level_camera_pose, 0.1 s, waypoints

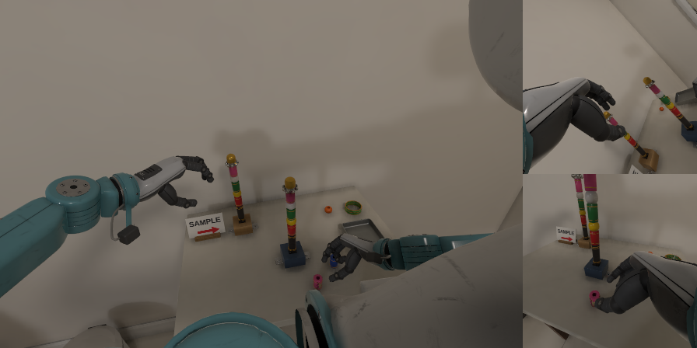R 122 566 417, -62 78 -9, -14 0 99, 24, tips 15 19 125, 15 74 125, 6 43 74. L -164 321 450, 40 79 46, -52 61 -60, 45, tips 15 -17 124, 24 -77 125, 6 -77 125. Base. Camera 635, -5 55 84, 100 9 0
R530642354438578491486500599024t500500500i500500500m500500500 L459580362540579546448561440045t500500500i500500500m500500500 B500500500

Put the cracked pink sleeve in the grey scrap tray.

R530642354437578492486498599025 L458581362540579547449561440045 B499500500
